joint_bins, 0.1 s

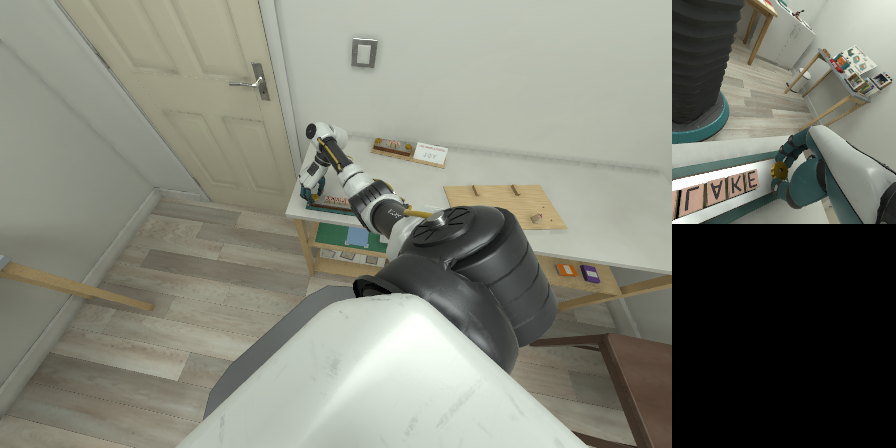R joints 35 25 56 57 -99 -96, 485 -353 42, 0 -1 -100, 7 100 -1, 21, tips 15 29 124, 24 65 126, 6 65 125, -10 40 65, -21 39 58. Torso joints 420. Base. Head -43 58. Camera 45 -51 708, 38 -35 -85, -68 -73 0

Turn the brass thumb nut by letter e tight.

110 132 152 129 150 168 14 128 128 128 128 127 128 128 127 128 128 128 127 128 128 127 128 128 128 128 128 128
